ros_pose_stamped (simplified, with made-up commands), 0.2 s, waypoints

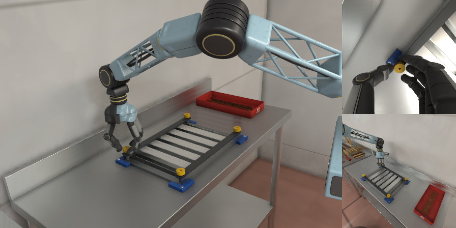R 858 134 69, -3 -1 -100, -90 -43 3, 32, tips 0 -26 176, 30 18 176, 0 29 178, -30 17 176. Camera 168 1003 665, 45 -80 -40, -88 -47 -5
pose: {position: {x: 0.8580, y: 0.1338, z: 0.0689}, orientation: {x: 0.846, y: -0.533, z: -0.010, w: 0.013}}
gripper: {position: 0.0322}
thumb: {thumb_x: 0.0000, thumb_y: -0.0264, thumb_z: 0.1760}
index: {index_x: 0.0303, index_y: 0.0179, index_z: 0.1761}
middle: {middle_x: 0.0000, middle_y: 0.0292, middle_z: 0.1781}
ring: {ring_x: -0.0303, ring_y: 0.0169, ring_z: 0.1762}

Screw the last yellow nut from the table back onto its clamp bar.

pose: {position: {x: 0.8560, y: 0.1346, z: 0.0698}, orientation: {x: 0.984, y: -0.180, z: -0.004, w: 0.017}}
gripper: {position: 0.0370}
thumb: {thumb_x: 0.0000, thumb_y: -0.0305, thumb_z: 0.1761}
index: {index_x: 0.0303, index_y: 0.0271, index_z: 0.1778}
middle: {middle_x: 0.0000, middle_y: 0.0293, middle_z: 0.1781}
ring: {ring_x: -0.0303, ring_y: 0.0266, ring_z: 0.1777}
